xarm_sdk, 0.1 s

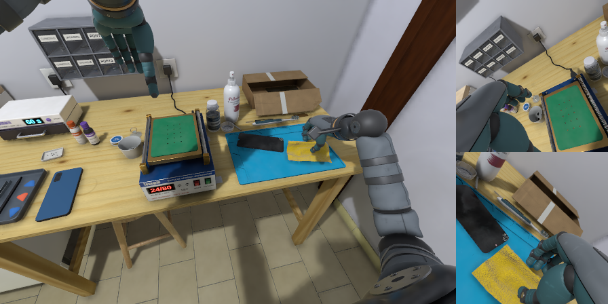R 449 -462 802, 16 -9 -98, 96 -23 18, 34, tips 15 23 125, 21 71 126, 4 72 126, -13 72 122, -28 74 110. L 527 -42 1061, 0 0 -100, -100 0 0, 96, tips 15 12 123, 21 -106 124, 4 -106 125, -13 -107 122, -28 -104 102. Camera 129 -35 1224, 65 -28 -71, -40 -92 0
right.set_servo_cartesian([449.2, -461.7, 802.2, 169.8, 2.8, 76.2])
right.set_gripper_position(301)
right.move_thumb(14.9, 22.5, 124.7)
right.move_index(21.3, 71.3, 125.5)
right.move_middle(4.2, 71.6, 125.7)
right.move_ring(-12.6, 72.2, 121.5)
right.move_little(-27.9, 74.3, 109.6)
left.set_servo_cartesian([527.4, -42.1, 1060.8, 179.9, 0.1, -90.1])
left.set_gripper_position(850)
left.move_thumb(15.1, 12.0, 123.1)
left.move_index(21.1, -105.7, 124.2)
left.move_middle(3.9, -106.2, 125.3)
left.move_ring(-12.6, -106.9, 121.5)
left.move_little(-28.2, -104.4, 102.2)

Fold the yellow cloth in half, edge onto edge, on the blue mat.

right.set_servo_cartesian([448.3, -469.0, 801.5, 166.6, 2.8, 74.6])
right.set_gripper_position(386)
right.move_thumb(15.1, 16.7, 124.7)
right.move_index(21.3, 76.5, 125.5)
right.move_middle(4.2, 76.3, 125.7)
right.move_ring(-12.6, 77.0, 121.5)
right.move_little(-27.8, 78.9, 109.5)
left.set_servo_cartesian([527.3, -41.9, 1060.5, 179.9, 0.1, -90.1])
